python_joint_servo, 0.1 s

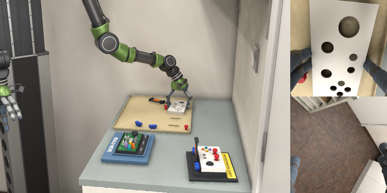R joints 0 -35 130 0 -99 0, 310 -220 1003, 58 -1 -82, 82 0 58, 126, tips 0 -75 146, 12 74 147, -12 74 147. L joints 71 13 61 31 -45 128, 278 678 853, -2 -1 -100, 81 58 -2, 80, tips 0 48 145, 12 -49 146, -12 -49 146. Torso joints 823. Base. Camera 1600 -653 1534, -73 61 -32, 64 77 0
right.servo_j([-0.002, -0.618, 2.266, -0.002, -1.729, 0.006])
right.gripper.move(0.126)
right.move_thumb(0.000, -0.075, 0.146)
right.move_index(0.012, 0.074, 0.147)
right.move_middle(-0.012, 0.074, 0.147)
left.servo_j([1.239, 0.230, 1.061, 0.538, -0.779, 2.235])
left.gripper.move(0.080)
left.move_thumb(0.000, 0.048, 0.145)
left.move_index(0.012, -0.049, 0.146)
left.move_middle(-0.012, -0.049, 0.146)
torso.move(0.823)
base.move(0.000, 0.000, 0.000)

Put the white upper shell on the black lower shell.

left.servo_j([1.239, 0.221, 1.095, 0.526, -0.801, 2.253])
left.gripper.move(0.064)
left.move_thumb(0.000, 0.022, 0.142)
left.move_index(0.012, -0.028, 0.145)
left.move_middle(-0.012, -0.027, 0.145)
